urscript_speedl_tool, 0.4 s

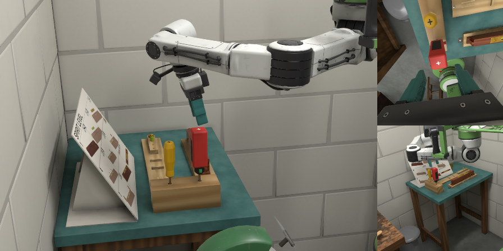R 17 484 1364, 23 97 3, -17 0 99, 62. Base. Camera 1549, -1 35 94, 100 3 0

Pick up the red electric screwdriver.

speedl(in_tool([0.003, -0.003, 0.007, -0.01, -0.01, 0.02]), a=5)
rq_move(87)
set_base([0.000, 0.000, 0.000])
